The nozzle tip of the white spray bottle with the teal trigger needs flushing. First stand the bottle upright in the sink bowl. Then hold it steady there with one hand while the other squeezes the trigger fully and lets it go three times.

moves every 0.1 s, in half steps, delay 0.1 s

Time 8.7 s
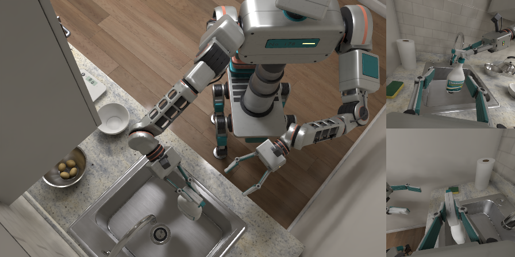C566 R512816332564550442433500426023e525756428 L548824343422528444442501582088e669832420

L474546456
hold
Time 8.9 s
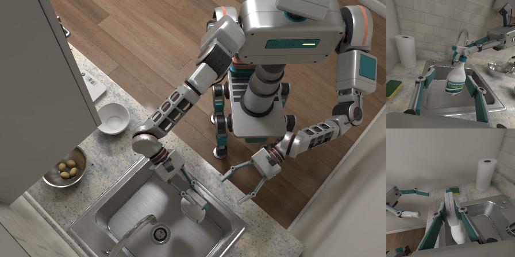C566 R513816331564550442433500426023e526756428 L546829339422528444442500581088e665832421

L495510491
hold
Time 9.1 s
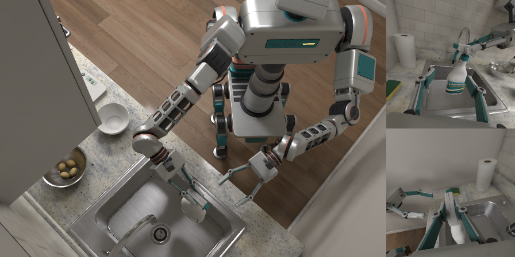C566 R513816331564550442433500426023e526756428 L545830338422528444442500581088e663832421

hold
hold
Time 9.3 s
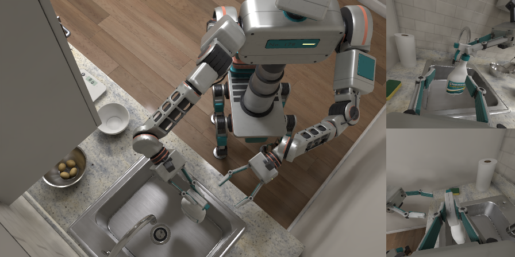C566 R513816331564550442433500426023e526756428 L545830338422528444441500581088e663833421

hold
hold
hold
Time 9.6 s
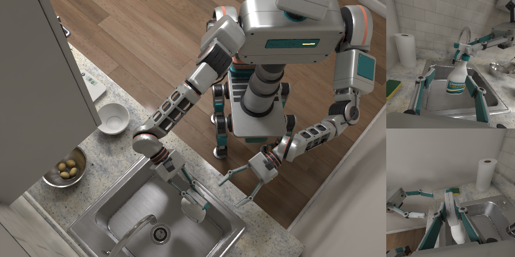C566 R513816331564550442433500426023e526756428 L545830338422528444441500581088e663833421

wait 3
R501504502e498506501 L503508501e502508499
R501516502e497518499 L503520501e501520497
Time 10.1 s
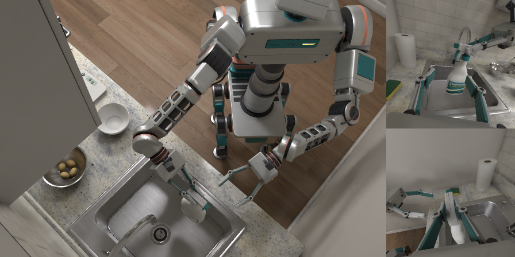C566 R513816331564550442433500426023e526757428 L545830338422528444441500581088e663833421

R501534502e492528501 L502538499e502538495
R500550500e491540499 L499554498503500501500e502554493
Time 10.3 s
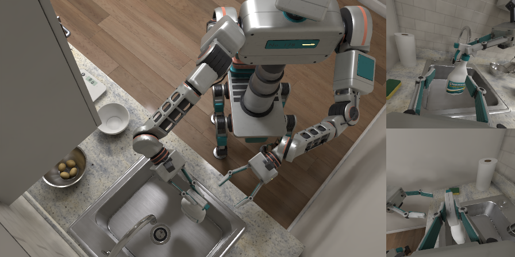C566 R513818331564550442433500426023e526758428 L545833338422528444441500581088e663835421

R500566500502500499500e492550494 L499568498e503568490
R500574500e496558489 L500576500e505578490
